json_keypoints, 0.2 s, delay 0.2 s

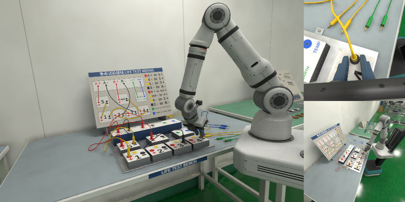R 361 27 66, -9 -57 -81, -99 14 1, 23. Base. Camera 33 874 421, 58 -79 -19, -81 -58 -7
{"arm": {"points": [371.5, 95.7, 163.4, 381.9, 24.0, 65.4, 339.8, 29.9, 65.8]}, "base": [0.0, 0.0, 0.000]}

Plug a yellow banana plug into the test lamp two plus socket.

{"arm": {"points": [374.6, 118.1, 207.8, 385.4, 46.4, 109.8, 343.2, 52.2, 110.2]}}
